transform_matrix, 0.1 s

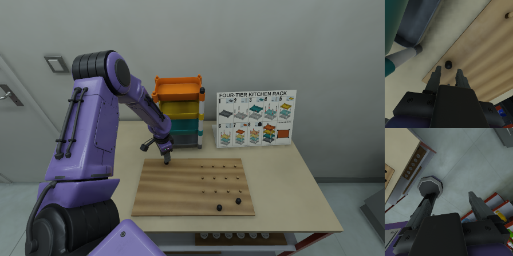R 372 -454 475, 0 0 -100, 0 -100 0, 94. L 434 460 66, 0 0 -100, -37 -93 0, 38. Base. Head 38 44. Camera 115 50 734, 57 44 -69, 61 -79 0
right matrix: 1.000 0.000 0.000 0.372 0.000 -1.000 0.000 -0.454 0.000 0.000 -1.000 0.475; gripper: 0.094
left matrix: 0.928 -0.373 -0.001 0.434 -0.373 -0.928 -0.002 0.460 0.000 0.002 -1.000 0.066; gripper: 0.038
base: 0.000 0.000 0.000
head: 0.656 0.761

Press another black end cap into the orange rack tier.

right matrix: 1.000 0.001 0.000 0.373 0.001 -1.000 0.000 -0.454 0.000 0.000 -1.000 0.475
left matrix: 0.928 -0.373 0.000 0.434 -0.373 -0.928 -0.002 0.460 0.000 0.002 -1.000 0.060
head: 0.654 0.761
